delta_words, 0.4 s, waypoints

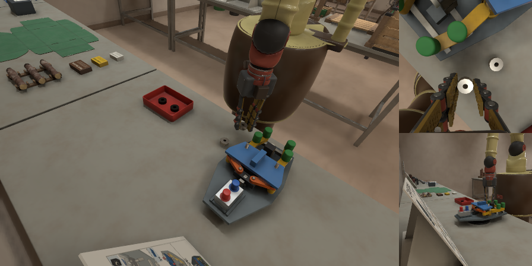R 180 445 511, 0 100 -1, -98 0 -19, 28. Base. Camera 504, 6 70 71, 100 -8 0

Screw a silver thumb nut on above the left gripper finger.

R right 10 up 72 near 46 ccw 14 close 10 B500500500
